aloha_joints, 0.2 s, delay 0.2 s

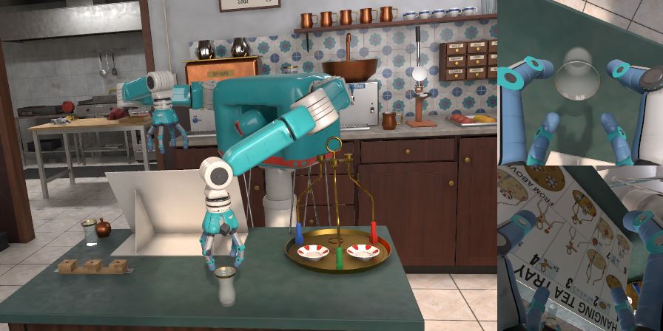R joints 82 53 -58 120 -80 100 139, 361 -162 319, -2 0 -100, -58 81 1, 104, tips 0 -59 123, 58 0 124, 0 59 123, -59 0 123. L joints 81 46 -98 63 -76 65 39, 571 307 117, 0 -1 -100, 98 18 0, 68, tips 0 41 123, 40 0 123, 0 -40 123, -40 0 123. Torso joints 485. Base. Camera 1262 1103 575, -69 -69 -22, -69 72 -7
[1.411, 0.807, -1.714, 1.092, -1.323, 1.138, 0.685, 0.54, 0.000, 0.041, 0.123, 0.040, 0.000, 0.123, 0.000, -0.040, 0.123, -0.040, 0.000, 0.123, 1.423, 0.931, -1.012, 2.103, -1.394, 1.737, 2.430, 0.83, 0.000, -0.059, 0.123, 0.058, 0.000, 0.124, 0.000, 0.059, 0.123, -0.059, 0.000, 0.123, 0.485, 0.000, 0.000, 0.000]

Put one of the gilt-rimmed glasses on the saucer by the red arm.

[1.408, 0.803, -1.716, 1.093, -1.327, 1.131, 0.691, 0.54, 0.000, 0.041, 0.123, 0.041, 0.000, 0.123, 0.000, -0.041, 0.123, -0.040, 0.000, 0.123, 1.423, 0.932, -1.012, 2.102, -1.393, 1.737, 2.429, 0.83, 0.000, -0.059, 0.123, 0.059, 0.000, 0.123, 0.000, 0.059, 0.123, -0.059, 0.000, 0.123, 0.485, 0.000, 0.000, 0.000]
